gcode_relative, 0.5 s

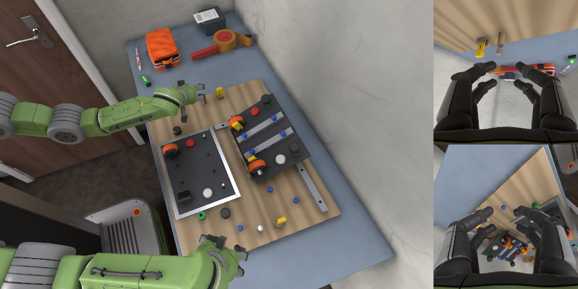R 537 -325 177, 21 23 -95, -74 67 0, 40, tips 18 -28 146, 18 28 146, -18 28 146, -18 -28 147. L 632 241 141, 41 63 -66, -88 47 -9, 32, tips 18 24 146, 18 -24 147, -18 -24 146, -18 24 146. Base. Camera 545 -406 856, 11 48 -87, 93 -35 -8

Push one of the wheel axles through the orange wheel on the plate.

T1 G91 G1 X0.1 Y-0.2 Z-0.1 A0.0 B0.0 C0.0 S40.0
T2 G91 G1 X38.5 Y23.7 Z-14.3 A19.7 B-5.4 C-2.3 S29.9
T2 M100 (thumb) 0.0 1.4 0.7
T2 M100 (index) 0.0 -2.8 1.0
T2 M100 (middle) 0.0 -2.5 1.4
T2 M100 (ring) 0.0 2.4 1.4
